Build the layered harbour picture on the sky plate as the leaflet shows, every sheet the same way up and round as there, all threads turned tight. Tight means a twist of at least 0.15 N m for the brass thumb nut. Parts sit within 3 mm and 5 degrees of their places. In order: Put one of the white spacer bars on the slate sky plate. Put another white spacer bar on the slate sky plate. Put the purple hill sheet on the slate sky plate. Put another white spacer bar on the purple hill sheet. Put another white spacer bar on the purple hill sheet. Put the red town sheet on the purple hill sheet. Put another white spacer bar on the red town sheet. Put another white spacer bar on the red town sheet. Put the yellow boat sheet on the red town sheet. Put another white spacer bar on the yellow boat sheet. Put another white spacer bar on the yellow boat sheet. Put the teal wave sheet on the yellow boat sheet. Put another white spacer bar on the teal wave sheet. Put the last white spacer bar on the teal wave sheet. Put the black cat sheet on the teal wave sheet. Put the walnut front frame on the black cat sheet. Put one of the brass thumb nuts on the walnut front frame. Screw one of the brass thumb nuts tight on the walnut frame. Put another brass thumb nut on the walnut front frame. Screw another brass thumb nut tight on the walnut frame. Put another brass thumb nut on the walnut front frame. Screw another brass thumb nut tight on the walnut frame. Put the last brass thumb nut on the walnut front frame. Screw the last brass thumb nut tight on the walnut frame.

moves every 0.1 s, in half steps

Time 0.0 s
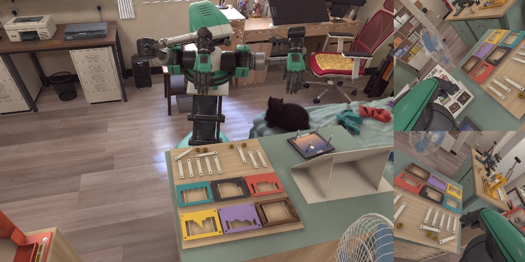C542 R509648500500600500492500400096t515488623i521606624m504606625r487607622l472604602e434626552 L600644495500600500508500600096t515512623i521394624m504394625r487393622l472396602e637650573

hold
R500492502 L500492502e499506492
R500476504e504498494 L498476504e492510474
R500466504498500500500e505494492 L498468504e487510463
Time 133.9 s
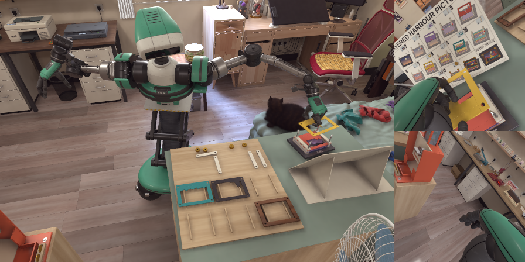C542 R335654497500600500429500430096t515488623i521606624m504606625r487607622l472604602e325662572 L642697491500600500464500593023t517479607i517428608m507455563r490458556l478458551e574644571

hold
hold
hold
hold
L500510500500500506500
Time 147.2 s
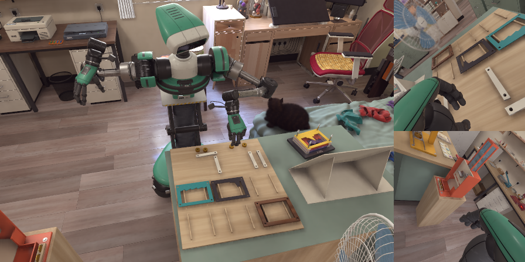C542 R381654485500600500451500413096t515488623i521606624m504606625r487607622l472604602e351662555 L539709468500600500471500596024t515473624i524434625m506434625r490460566l479461560e596680548

L379532485500506500500e438532420
L381532485498506500500e432526425
L389530484498506500500e431524433
L405530487500506500500e440512446
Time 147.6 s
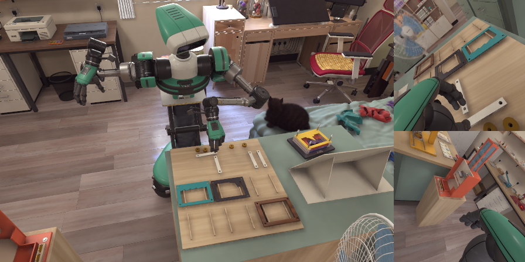C542 R381654485500600500451500413096t515488623i521606624m504606625r487607622l472604602e351663555 L515716465500600500475500597024t515473624i524434625m506434625r490460566l479461560e582687532

L431530491e455506465
L464528497e477506486
L486524501
L498514500
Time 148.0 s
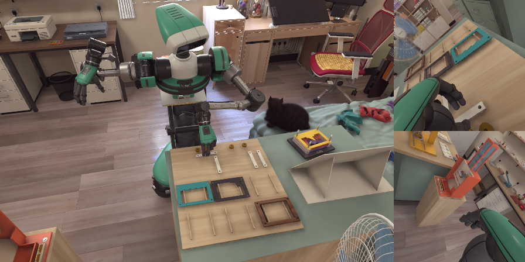C542 R381654485500600500451500413096t515488623i521606624m504606625r487607622l472604602e351662555 L507721464500600501476500597024t515473624i524434625m506434625r490460566l479461560e575688527

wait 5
L502498500
hold
hold
hold
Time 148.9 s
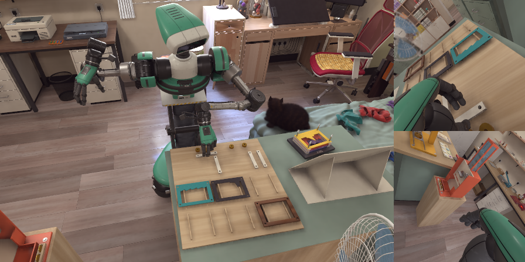C542 R381654485500600500451500413096t515488623i521606624m504606625r487607622l472604602e351662555 L508721464500600500476500597024t515473624i524434625m506434625r490460566l479461560e576688528

L498504500
L496508500
L496514500
L498518500
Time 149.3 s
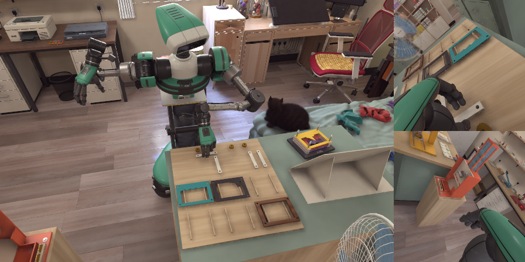C542 R381654485500600500451500413096t515488623i521606624m504606625r487607622l472604602e351662555 L507723464500600500476500597024t515473624i524434625m506434625r490460566l479461560e575689528

L500518500
L500514500
L500506500498500500500
hold
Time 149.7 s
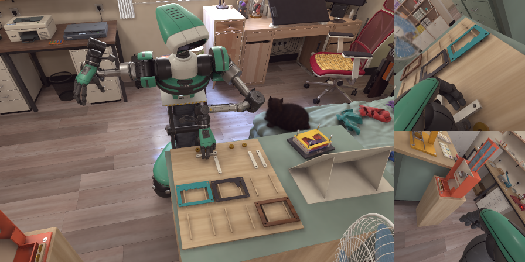C542 R381654485500600500451500413096t515488623i521606624m504606625r487607622l472604602e351662555 L507726464500600500476500597024t515473624i524434625m506434625r490460566l479461560e575690528

hold
Lt500497500i500502500m500502500
Lt500495500i500504500m500505500
Lt500495500
Lt500495500i500504500m500505500
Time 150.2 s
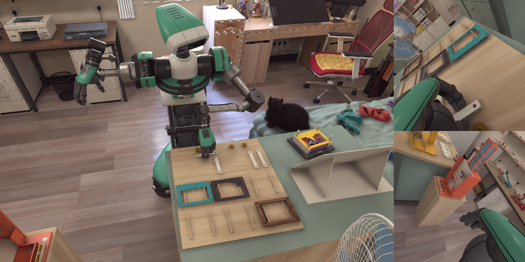C542 R381654485500600500451500413096t515488623i521606624m504606625r487607622l472604602e351662555 L507726464500600500476500597018t515470625i524437625m506437625r490460566l479461560e575690528

Lt500495500i500504500m500504500
Lt500499500i500499500m500501500
Lt500495498i500500499m500502499r500500499l500500499
Lt500490497i499503499m500503498r500500497l500500497
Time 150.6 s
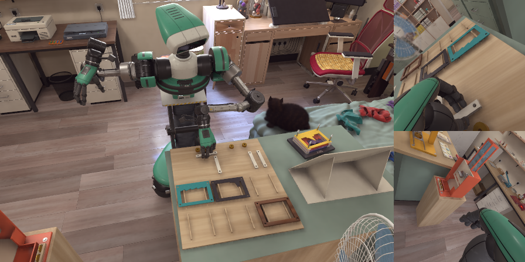C542 R381654485500600500451500413096t515488623i521606624m504606625r487607622l472604602e351662555 L507726464500600500476500597014t516468625i524438625m506439626r490460566l479461559e575690528

Lt501489497m500505498l501500497
Li499505499r500500497
Lt500490497i499506499m499506498r500500497l501499498
Ll501499498
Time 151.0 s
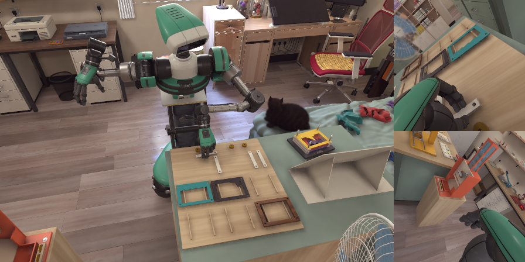C542 R381654485500600500451500413096t515488623i521606624m504606625r487607622l472604602e351662555 L507726464500600500476500597012t516466624i523439625m507439625r490460562l479461556e575690528

Lr500500497l500500498
L500498500r500500497l500500498
L500486502
L504470502i500505498r500499498l500499498
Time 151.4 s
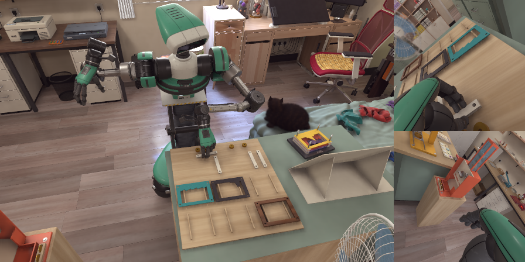C542 R381654485500600500451500413096t515488623i521606624m504606625r487607622l472604602e351663555 L507725464500600500476500597012t515466624i523439626m506440625r490460559l479460553e575690528

L516444499500498500500
L536426495500492500500
L572430491500482500500r500499498l500499499e533464510
L605448488502474500500
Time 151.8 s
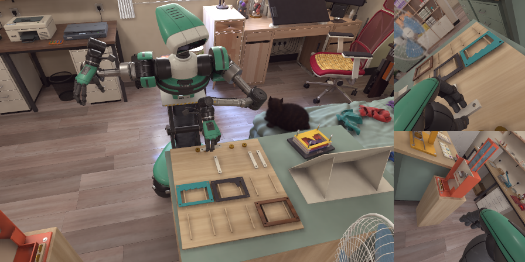C542 R380654485500600500451500413096t515488623i521606624m504606625r487607622l472604602e351663555 L515712463500600499470501595012t515466624i524439625m506440625r490459557l479459552e579685529

L627464485502470500500
L631476485500470500500r499498499
L631482485500470500500
L631484485500468500500e541478543
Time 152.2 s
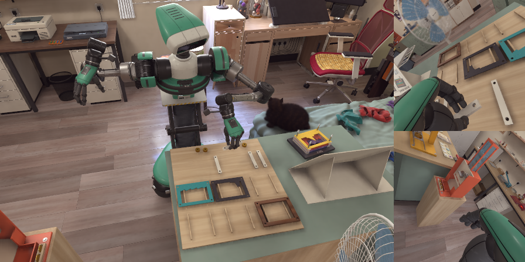C542 R381654485500600500451500413096t515488623i521606624m504606625r487607622l472604602e351663555 L542706460500600500450500587012t515466624i524439625m506440625r490457556l478459551e589681538

L631482485500468500500e535474540
L629480485500468500500
L631482485500468500500
L631484487500468498500
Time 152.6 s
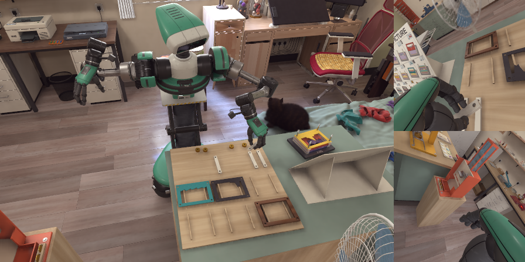C542 R381654485500600500451500413096t515488623i521606624m504606625r487607622l472604602e351662555 L569703456499600500432499573012t515466624i524439625m506440625r490457556l478459551e595676545

L632482489500468498500
L630482491500468498500
L630484501500464500500e511480513
L631486511500462500500
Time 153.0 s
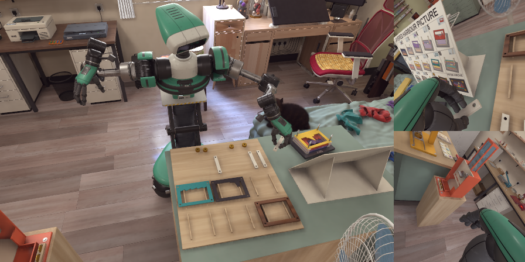C542 R381654485500600500451500413096t515488623i521606624m504606625r487607622l472604602e351662555 L596699455499600501416499555012t515466624i524439625m506440625r490457556l478459551e598673548

L630488523500458498500
L629492533500456498500
L625494543498454498500
L622496551500454498500
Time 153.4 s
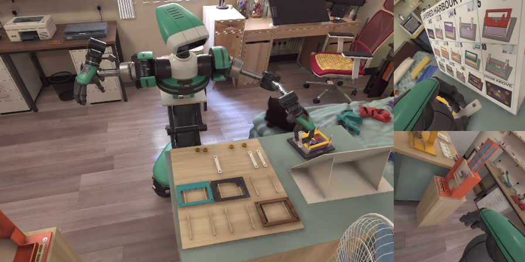C542 R381654485500600500451500413096t515488623i521606624m504606625r487607622l472604602e351662555 L624698462499600500403499526012t515466624i524440625m506440625r490457556l478459551e599671551

L617498560500452498500e509486515
L615500566500452498500e509484513
L615500568500450500500
L611500566500452500500
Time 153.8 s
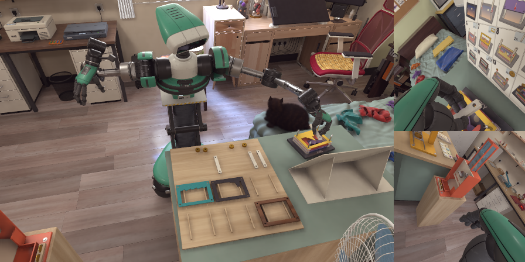C542 R381654485500600500451500413096t515488623i521606624m504606625r487607622l472604602e351662555 L648697475499600500400499491012t515466624i524440625m506440625r490457556l478459551e601668553

L601500561500456498500
L586502552500462498500
L554512532500476498500
L527518514502488498500
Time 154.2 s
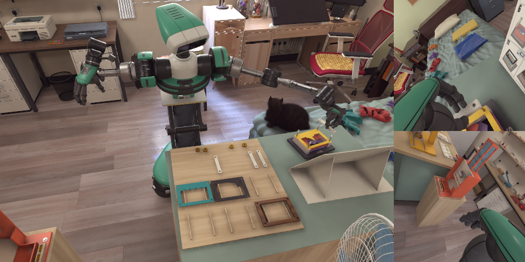C542 R381654485500600500451500413096t515488623i521606624m504606625r487607622l472604602e351662555 L666699486499600500406499465012t515466624i524440625m506440625r490457556l478459551e600666550

L508514503
hold
L498500500
hold
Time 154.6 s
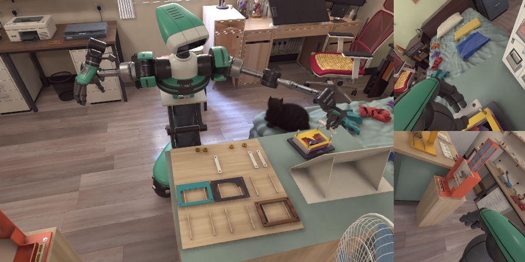C542 R381654485500600500451500413096t515488623i521606624m504606625r487607622l472604602e351662555 L667701487500600500407500464012t515466624i524440625m506440625r490457556l478459551e599667550

hold
L500504500
L500510502500502498500
L502512504
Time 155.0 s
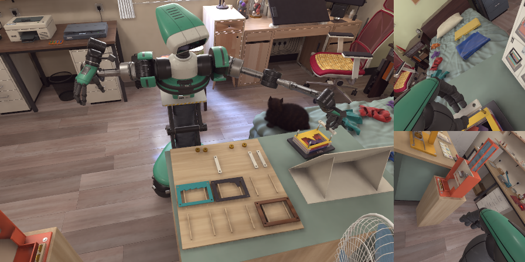C542 R381654485500600500451500413096t515488623i521606624m504606625r487607622l472604602e351662555 L667702487501600501407501464012t515466624i524440625m506440625r490457556l478459551e600667550

L502510504500502498500
L500506502500502500500
hold
hold
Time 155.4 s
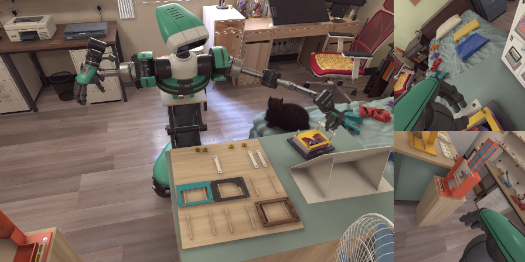C542 R381654485500600500451500413096t515488623i521606624m504606625r487607622l472604602e351662555 L667703487501600501406501466012t515466624i524440625m506440625r490457556l478459551e600668552

L500498500
hold
L500504500
L500510502
L500512502500498500500
L500510500
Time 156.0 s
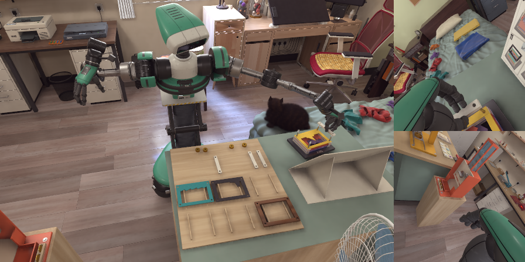C542 R381654485500600500451500413096t515488623i521606624m504606625r487607622l472604602e351662555 L667705487501600501406501465012t515466624i524440625m506440625r490457556l478459551e600669552

L500506500
L500502500
Lt501490497i499506498m500506497
hold
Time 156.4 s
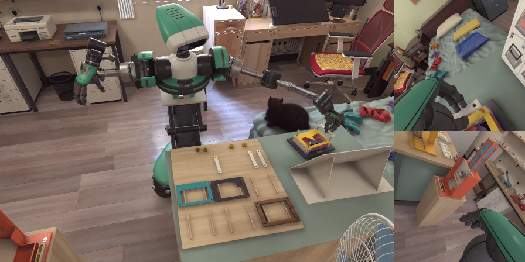C542 R381654485500600500451500413096t515488623i521606624m504606625r487607622l472604602e351662555 L667706487501600501406501465012t515466624i524440625m506440625r490457556l478459551e600669552

hold
L500500500
L500504500
L500518500
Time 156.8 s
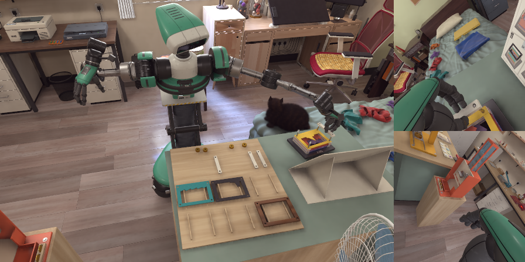C542 R381654485500600500451500413096t515488623i521606624m504606625r487607622l472604602e351662555 L667706487501600501406501465011t515467624i524440625m506440625r490457556l478459551e600669552

L500530500
L500538500
L500542500
L500538500
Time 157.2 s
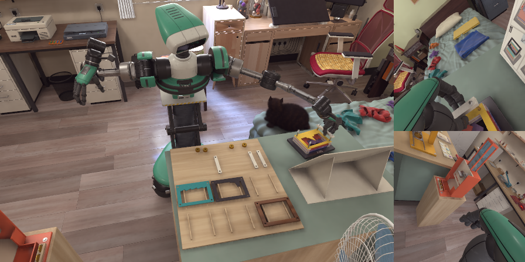C542 R380654486500600500451500413096t515488623i521606624m504606625r487607622l472604602e351662555 L667712488501600501406501465008t515464624i523442624m506441624r490457556l478459551e600672552

L502520498t501492498
L500506502t500495498i500500501m500501500
Li500499501
Lt500497499i500500501
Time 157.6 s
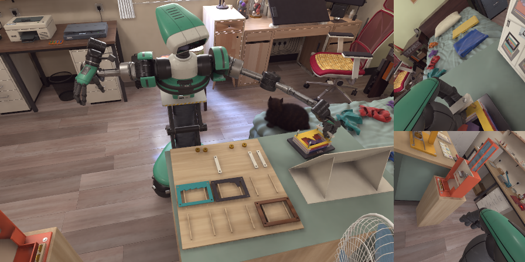C542 R381654485500600500451500413096t515488623i521606624m504606625r487607622l472604602e351662555 L667715487501600501406501465000t516457622i523445624m506446623r490457556l478459551e600673552

Lt500498500i500501500m500501501
Lt499509503i501497501m500496502r500501502l500500501
Lt499510504i501497501r500502507l501502506
Lt499510503r500502507
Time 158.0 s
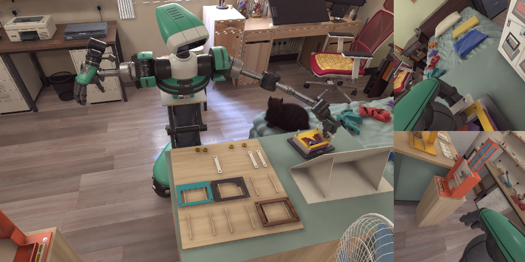C542 R381654485500600500451500413096t515488623i521606624m504606625r487607622l472604602e351662555 L667715487501600501406501465005t515462624i524442625m506443624r490458558l478459553e600673552

Lt500503501l500501504
Lt500504500i500495500m500495501r500500502l500500502
Lt500507500i500492500m500492501r500500502l500500502
Lr500500502
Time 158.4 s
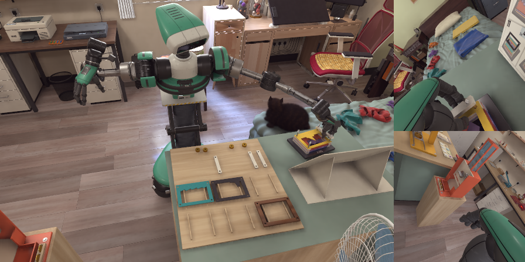C542 R381654485500600500451500413096t515488623i521606624m504606625r487607622l472604602e351662555 L667715488501600501406501465016t515469625i524438625m506438626r490459564l478461558e600673552

Lr500500502
Ll501500501
Lr500501501
hold
hold
L500498500
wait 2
L500498500
hold
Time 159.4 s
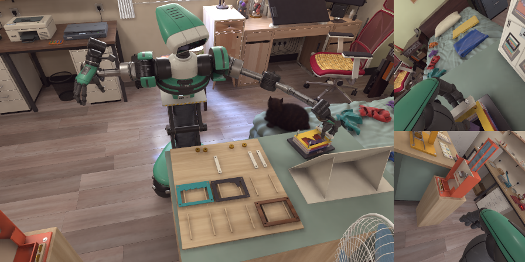C542 R381654485500600500451500413096t515488623i521606624m504606625r487607622l472604602e351662555 L667715487501600501406501465024t515473625i524434625m506434626r490460566l479461560e600672552

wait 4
L498500500
hold
hold
hold
L500490500
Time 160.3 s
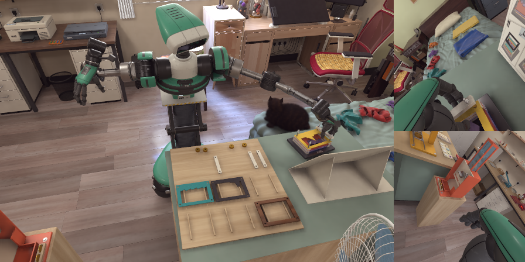C542 R381654485500600500451500413096t515488623i521606624m504606625r487607622l472604602e351662555 L667715487501600501406501465024t515473625i524434625m506434626r490460566l479461560e600673552

L500478500
L498464500
L500458502
L500454502
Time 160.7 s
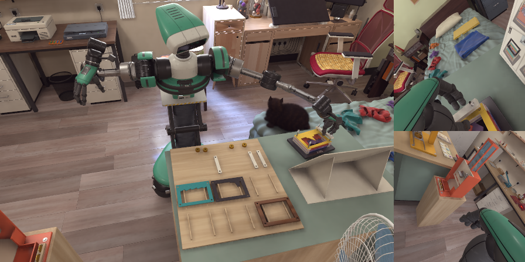C542 R381654485500600500451500413096t515488623i521606624m504606625r487607622l472604602e351662555 L667709487501600501406501465024t515473625i524434625m506434626r490460566l479461560e600671552

L500456500
L500464500
L500472500
L500484500
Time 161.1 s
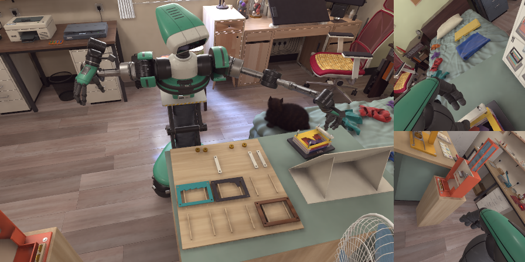C542 R381654485500600500451500413096t515488623i521606624m504606625r487607622l472604602e351662555 L667701487501600501406501465024t515473625i524434625m506434626r490460566l479461560e600668551

hold
hold
L506500500t500495500i500503500m500504500
L512500499t500493500i500505500m500506500
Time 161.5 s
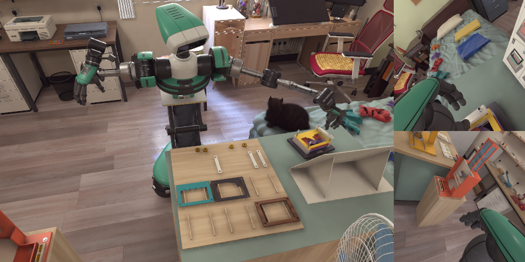C542 R381654485500600500451500413096t515488623i521606624m504606625r487607622l472604602e351662555 L667700487501600501406501465023t515472625i524434625m506434626r490460566l479461560e600668551

L516498499498500502500t500493500i500505500m500506500
L514498499t500494499i500505500m500506499
L510500501i500502500m500502499
Lt501488496i499506498m500506497r500500498l500500498
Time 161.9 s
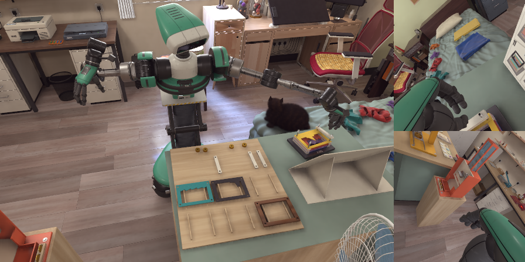C542 R381654485500600500451500413096t515488623i521606624m504606625r487607622l472604602e351662555 L670701487500600500406500465008t515464624i524440625m506442625r490460566l479461559e599667548

L500498500t500499500i500502500m500501500r500499500l500501500
Lt501493498i499505499m500504499r500500499l500500499
L500500500t501489496i499506498m500506498r500500497l500500498
L500508500t500504501i500499500m500499501r500500501l500500501
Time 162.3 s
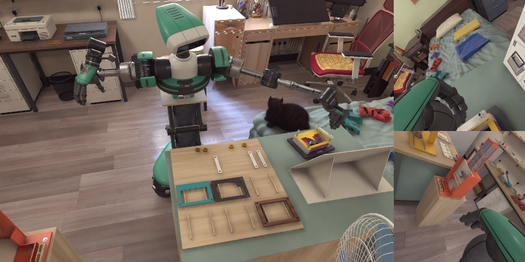C542 R381654485500600500451500413096t515488623i521606624m504606625r487607622l472604602e351662555 L670701487500600500406500465000t516455622i523446624m506447623r490460563l479461558e599667548

L500516500
L500524502r500500502
L502526502r500500501
L502524502
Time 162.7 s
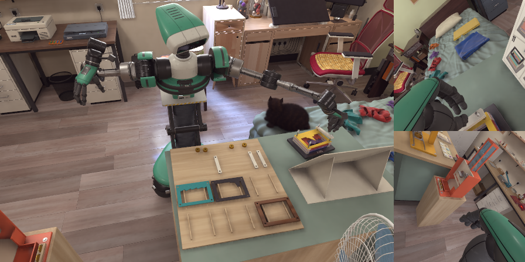C542 R381654485500600500451500413096t515488623i521606624m504606625r487607622l472604602e351662555 L670705487500600500406500465005t515463624i524442625m506443625r490460566l479461560e599668549

L500518500
hold
L498502500
hold
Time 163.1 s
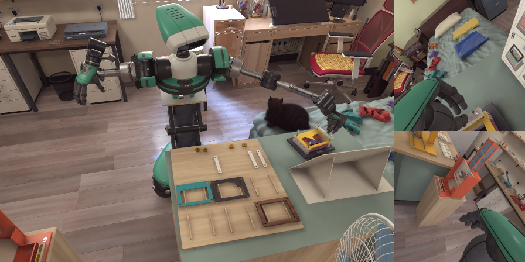C542 R381654485500600500451500413096t515488623i521606624m504606625r487607622l472604602e351662555 L670707487500600500406500465006t515463624i524442625m506443625r490460566l479461560e599669549

hold
hold
L502504500
L500508500
L500510500
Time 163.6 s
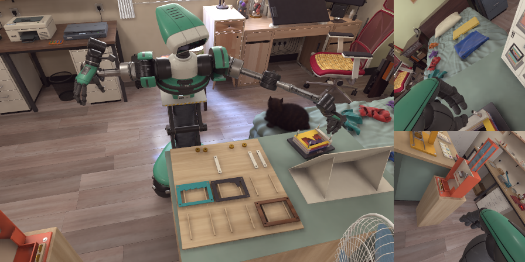C542 R381654485500600500451500413096t515488623i521606624m504606625r487607622l472604602e351662555 L670709487500600500406500465006t515463624i524442625m506443625r490460566l479461560e599670549

L500510500
L500510500
L498510500
L500510500
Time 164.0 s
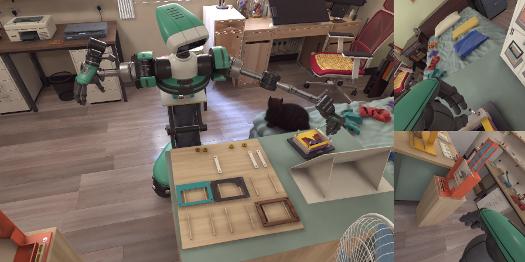C542 R381654485500600500451500413096t515488623i521606624m504606625r487607622l472604602e351662555 L670711487500600500406500465006t515463624i524442625m506443625r490460566l479461560e599671550

L500510500
L500510500
L500508498
L500506500
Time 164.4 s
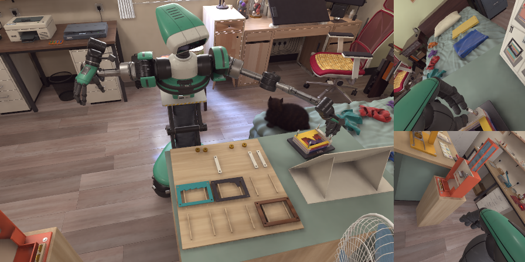C542 R381654485500600500451500413096t515488623i521606624m504606625r487607622l472604602e351662555 L670713487500600500406500465006t515463624i524442625m506443625r490460566l479461560e599671549

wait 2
L500500500
hold
L500494500
L500484500t499501501
